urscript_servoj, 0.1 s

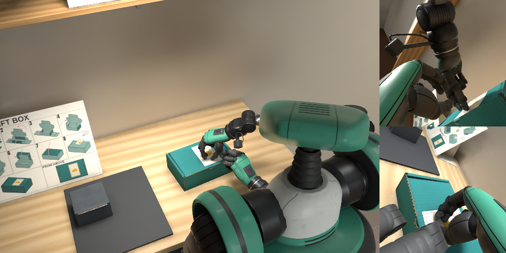R joints 78 43 -85 102 68 -39 12, 524 -17 951, 12 14 -98, 61 77 18, 11, tips 17 33 125, 23 59 125, 7 59 125, -10 41 66, -22 39 59. L joints 26 7 -76 99 -83 -90 79, 444 -47 986, 89 28 -37, -37 -5 -93, 16, tips 15 -31 125, 24 -62 125, 7 -62 125, -10 -40 66, -21 -39 60. Torso joints 297. Base. Camera -410 470 1912, 72 -32 -61, -43 -90 -4
servoj([1.3562, 0.7483, -1.4919, 1.7749, 1.1857, -0.6819, 0.2014]) # right
rq_move(225) # right
set_thumb([0.017, 0.033, 0.125]) # right
set_index([0.023, 0.059, 0.125]) # right
set_middle([0.007, 0.059, 0.125]) # right
set_ring([-0.010, 0.041, 0.066]) # right
set_little([-0.022, 0.039, 0.059]) # right
servoj([0.4509, 0.1181, -1.3190, 1.7213, -1.4457, -1.5793, 1.3773]) # left
rq_move(213) # left
set_thumb([0.015, -0.031, 0.125]) # left
set_index([0.024, -0.062, 0.125]) # left
set_middle([0.007, -0.062, 0.125]) # left
set_ring([-0.010, -0.040, 0.066]) # left
set_little([-0.021, -0.039, 0.060]) # left
set_torso([0.297])
set_base([0.000, 0.000, 0.0000])

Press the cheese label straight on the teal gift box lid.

servoj([1.3585, 0.6902, -1.4848, 1.6511, 1.2667, -0.6738, 0.0982]) # right
rq_move(209) # right
set_thumb([0.017, 0.027, 0.126]) # right
set_index([0.024, 0.059, 0.126]) # right
set_ring([-0.010, 0.040, 0.065]) # right
set_little([-0.021, 0.040, 0.058]) # right
servoj([0.4525, 0.1177, -1.3161, 1.7178, -1.4418, -1.5763, 1.3794]) # left
rq_move(212) # left
set_index([0.024, -0.062, 0.126]) # left
set_little([-0.021, -0.039, 0.059]) # left
